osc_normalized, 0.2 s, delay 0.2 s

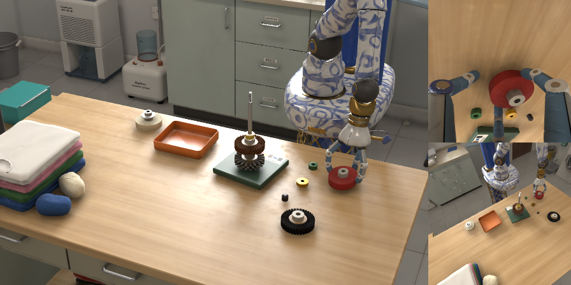R 408 189 32, 22 -6 -97, 95 -21 22, 83, tips 0 -48 147, 45 24 147, -45 23 147. Base. Camera 2023 522 1105, -77 -37 -52, -42 91 -2

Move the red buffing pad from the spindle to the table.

[-0.001, 0.000, -0.019, 0.017, 0.078, -0.002, -0.14, 0.000, -0.020, 0.000, 0.027, 0.012, 0.002, -0.026, 0.018, 0.002, 0.000, 0.000, 0.000]
